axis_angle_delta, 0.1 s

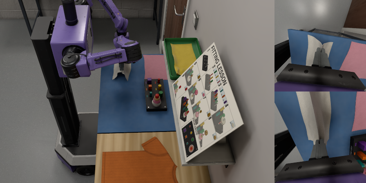R 297 91 95, 0 0 -100, 100 -2 0, 2. L 303 291 94, 0 0 -100, 100 -3 0, 2. Base. Camera 319 -1231 1367, 4 66 -75, 100 -4 2

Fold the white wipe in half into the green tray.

right position: 0.6 -0.8 2.9; rotation: -0.90 0.42 -0.12 0.3; gripper: 0.1
left position: 0.5 -0.7 3.0; rotation: 0.03 0.05 1.00 0.5; gripper: 0.2
base: 0.0 0.0 0.0
